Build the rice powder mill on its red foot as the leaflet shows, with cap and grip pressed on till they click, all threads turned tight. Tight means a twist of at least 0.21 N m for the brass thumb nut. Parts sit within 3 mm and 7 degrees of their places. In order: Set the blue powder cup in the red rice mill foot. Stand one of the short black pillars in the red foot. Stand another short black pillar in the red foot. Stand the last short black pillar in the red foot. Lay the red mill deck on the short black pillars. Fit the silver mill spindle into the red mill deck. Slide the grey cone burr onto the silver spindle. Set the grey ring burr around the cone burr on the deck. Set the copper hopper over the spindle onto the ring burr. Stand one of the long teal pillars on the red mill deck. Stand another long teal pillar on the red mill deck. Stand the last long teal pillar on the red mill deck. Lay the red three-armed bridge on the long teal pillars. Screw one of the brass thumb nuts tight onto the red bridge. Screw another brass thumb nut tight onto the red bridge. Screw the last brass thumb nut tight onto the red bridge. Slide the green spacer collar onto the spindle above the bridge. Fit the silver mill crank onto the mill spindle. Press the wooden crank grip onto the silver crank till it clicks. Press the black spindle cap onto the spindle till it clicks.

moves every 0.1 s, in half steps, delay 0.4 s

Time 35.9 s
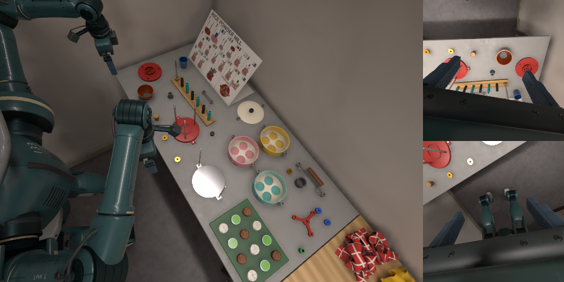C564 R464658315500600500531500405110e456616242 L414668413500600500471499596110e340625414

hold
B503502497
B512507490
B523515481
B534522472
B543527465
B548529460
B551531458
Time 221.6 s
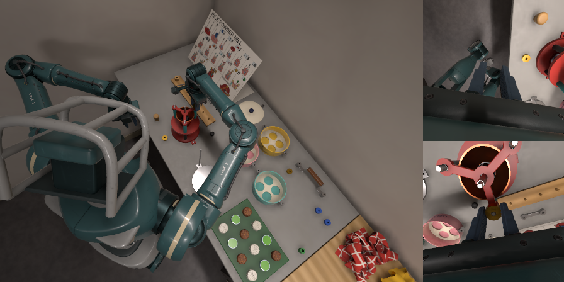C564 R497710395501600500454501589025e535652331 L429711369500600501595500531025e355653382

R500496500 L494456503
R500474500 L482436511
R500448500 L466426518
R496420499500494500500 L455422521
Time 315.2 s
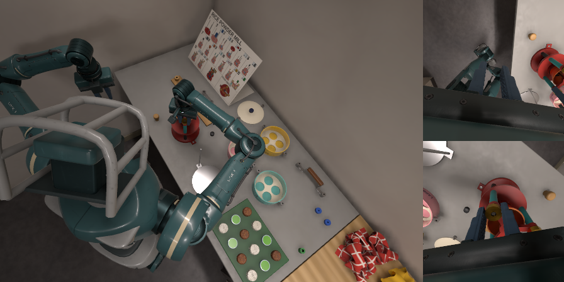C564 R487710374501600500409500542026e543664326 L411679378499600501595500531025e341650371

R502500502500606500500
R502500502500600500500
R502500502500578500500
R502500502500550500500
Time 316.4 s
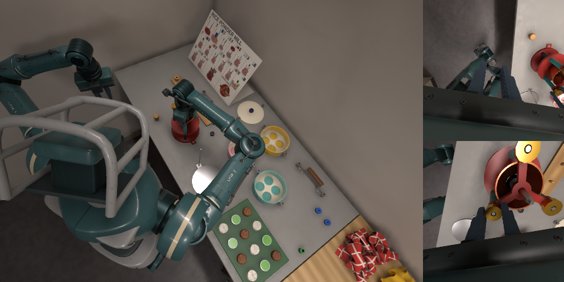C564 R487710375500600500533500594026e543664326 L411679378500600501595500531025e341650371

R500500500500396500500
R500500500500396500500
R500500500500394500500
R500500500500394500500
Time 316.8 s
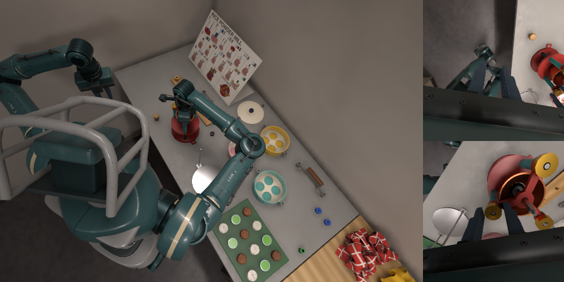C564 R487710375500600500480500598034e543664326 L411679378499600501595500531025e341650371

R500500500500396500500
R500500500500396500500
R500500500500394500500
R500500500500394500500
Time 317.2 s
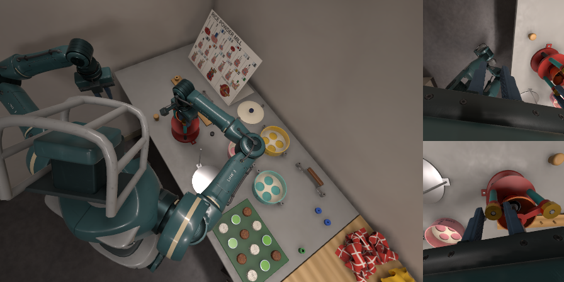C564 R487710375500600500417500556034e543664326 L411679378499600501595500531025e341650371

R500500500500396500500
R500500500500396500500
R500500500500394500500
R500500500500394500500
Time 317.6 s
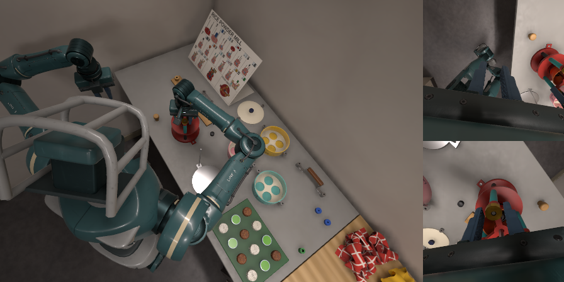C564 R487710375501600500402500482034e543664326 L411679378499600501595500531025e341650371

R500500500500394500500
R500500500500396500500
R500500500500396500500
R500500500500396500500
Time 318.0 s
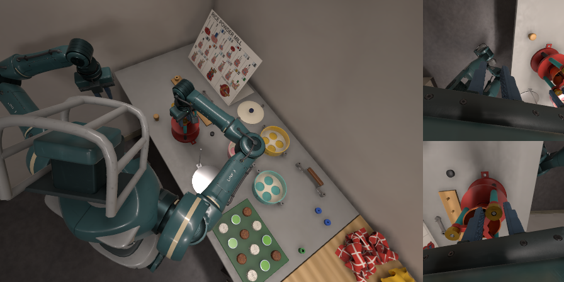C564 R487710375501600500442500418034e543664326 L411679378499600501595500531025e341650371

R500500500500394500500
R500500500500394500500
R500500500500396500500
R500500500500396500500
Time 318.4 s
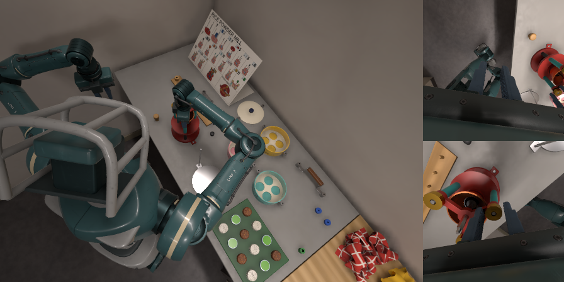C564 R487710375501600500515500401034e543664326 L411679378499600501595500531025e341650371

R500500500500394500500
R500500500500394500500
R500500500500400500500
R500500500500424500500
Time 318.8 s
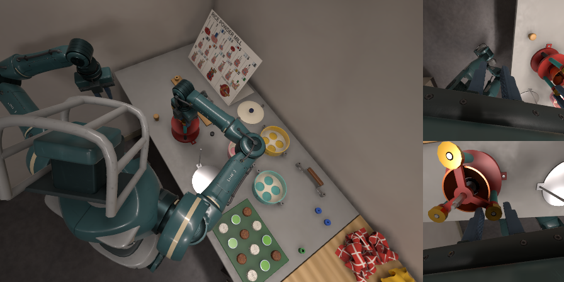C564 R487710375501600501580500440034e543664326 L411679378499600501595500531025e341650371

R500500500500452500483
R500502500500490498500
R500502500500526498500
R500502500500564500500
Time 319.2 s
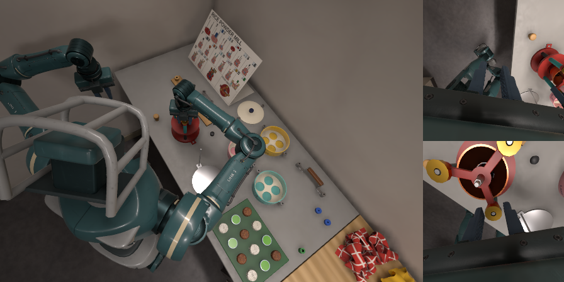C564 R487710375500600501600500510034e543664326 L411679378499600501595500531025e341650371

R500502500500592500500
R500502500500604500500
R500502500500604500500
R500502500500604500500
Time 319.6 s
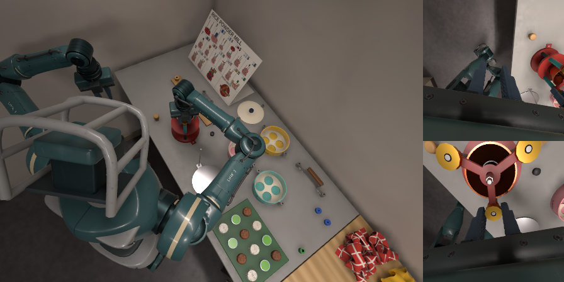C564 R487710375501600501600499509027e543664326 L411679378499600501595500531025e341650371

R500502500500604502500
R500502500500606502500
R500500500500606500500
R500500500500606500500
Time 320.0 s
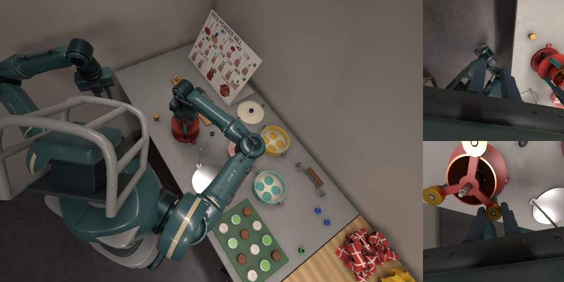C564 R487710375501600500579500438027e543664326 L411679378499600501595500531025e341650371

R500500500500606500500
R500500502500604500500
R500500502500604500500
R500500502500606500500
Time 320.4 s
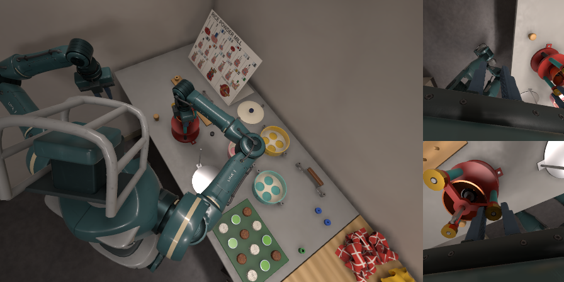C564 R487710375501600500513500401027e543664326 L411679378499600501595500531025e341650371

R500500502500606500500
R500500502500606500500
R500500502500606500500
R500500502500604500500
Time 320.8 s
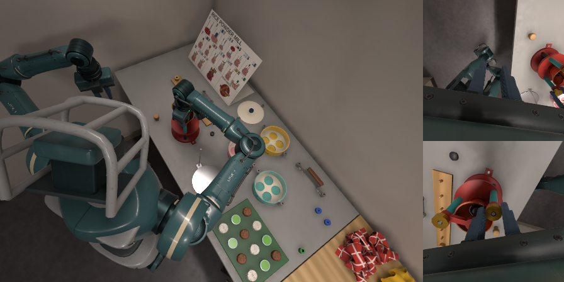C564 R487710374501600500440500420027e543664326 L411679378499600501595500531025e341650371

R500500502502604500500
R500500502502606500500
R500500502500606500500
R500500502500606500500
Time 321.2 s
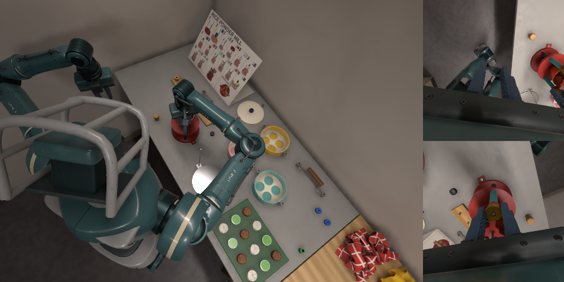C564 R487710374500600500401500485027e543664326 L411679378499600501595500531025e341650371

R500500502500606500500
R500500502500606500500
R500500502500604500500
R500500502500604500500
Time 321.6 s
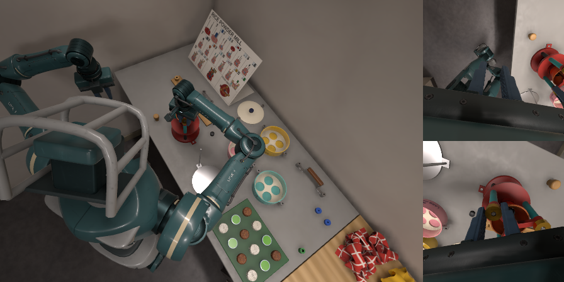C564 R487710374500600500419500558027e543664326 L411679378499600501595500531025e341650371

R500500502500600500500
R502500502500578500500
R502500502500552500500
R502500502500526500500
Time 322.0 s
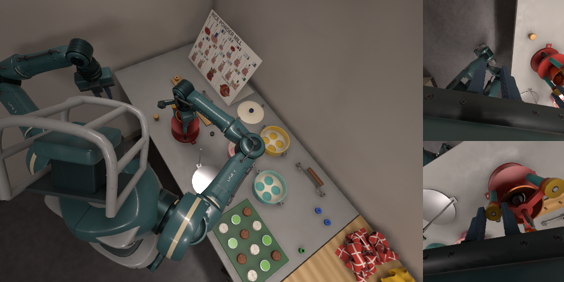C564 R487710375500600500483500598027e543664326 L411679378499600501595500531025e341650371

hold
hold
R500500502500484500510
R500500502500464500507
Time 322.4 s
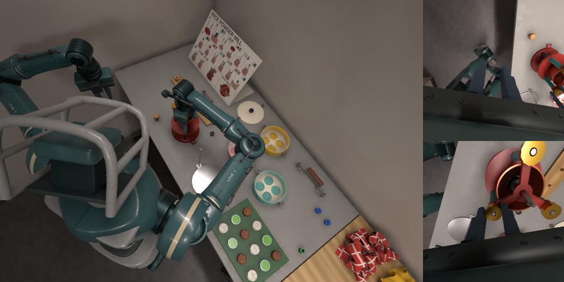C564 R487710375500600500533500595027e543664326 L411679378499600501595500531025e341650371

R500500500500434500500
R500500498500408500500
R500500500500396500500
R500500500500396500500
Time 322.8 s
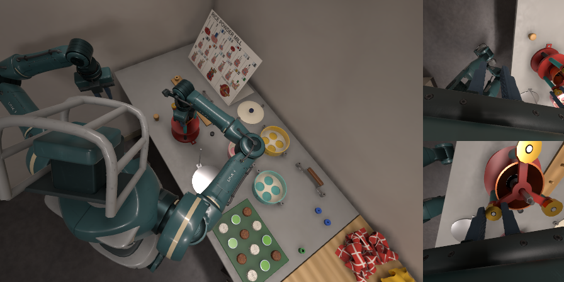C564 R487710375500600500527500596033e543664326 L411679378499600501595500531025e341650371

R500500500500396500500
R500500500500396500500
R500500500500394500500
R500500500502394500500
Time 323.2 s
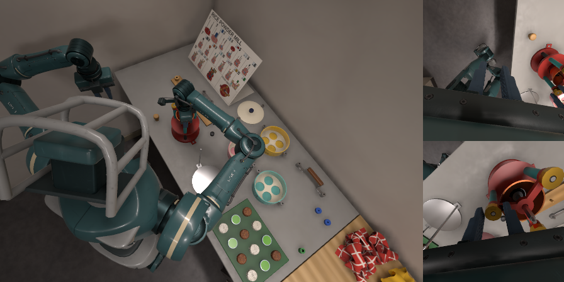C564 R487710375500600500462500592034e543664326 L411679378499600501595500531025e341650371

R500500500502396500500
R502500500500396500500
R500500500500394500500
R500500500500394500500
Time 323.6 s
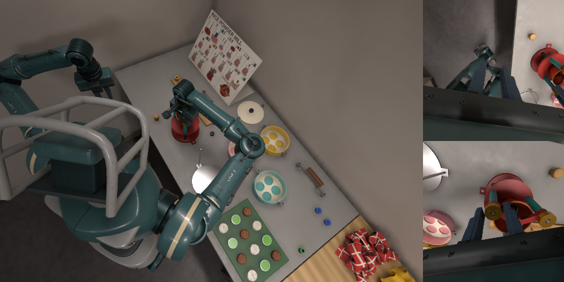C564 R487710375500600500408500539034e543664326 L411679378499600501595500531025e341650371

R500500500500396500500
R500500500500396500500
R500500500500396500500
R500500500500394500500
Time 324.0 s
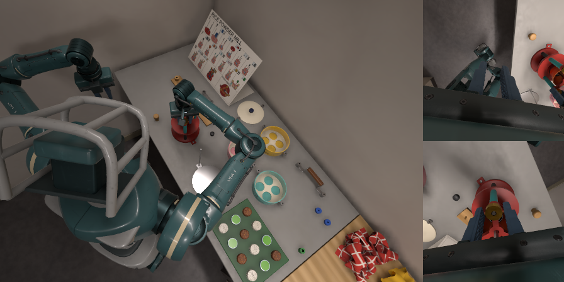C564 R487710375500600500407500464034e543664326 L411679378499600501595500531025e341650371

R500500500500394500500
R500500500500394500500
R500500500500396500500
R500500500500396500500
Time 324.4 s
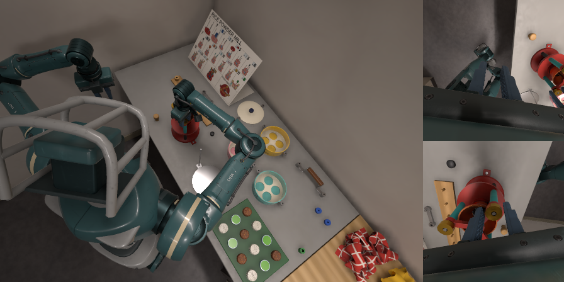C564 R487710375500600500458500409034e543664326 L411679378499600501595500531025e341650371

R500500500500396500500
R500500500500394500500
R500500500500394500500
R500500500500396500500
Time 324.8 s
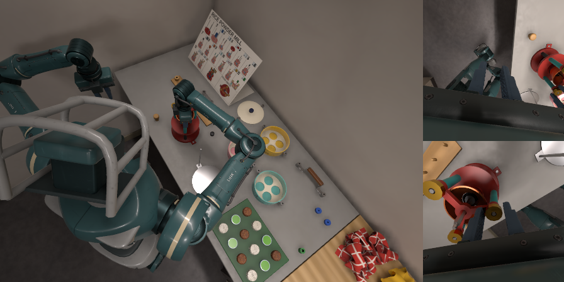C564 R487710375500600500534500406034e543664326 L411679378499600501595500531025e341650371

R500500500500396500500
R500500500500400500500
R500500500500422500500
R500500500500452500483
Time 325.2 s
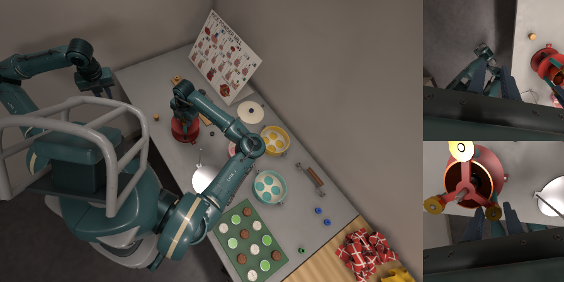C564 R487710375500600500590500457034e543664326 L411679378499600501595500531025e341650371

R500500500500490500500
R500500500500526500500
R500500500500564500500
R500500500500590500500
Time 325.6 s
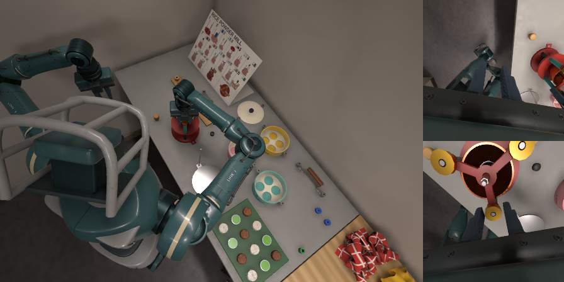C564 R487710375500600500598500519034e543664326 L411679378499600501595500531025e341650371

R500500500500602500500
R500500500500606500500
R500500500500606500500
R500500500500606500500
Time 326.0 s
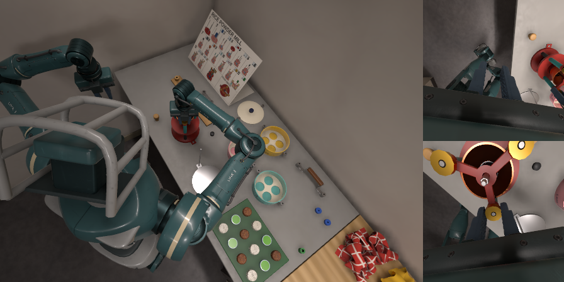C564 R487710375500600500600500491025e543664326 L411679378499600501595500531025e341650371

R500500500500604500500
R500500500500604500500
R500500500500606500500
R500500500500606500500
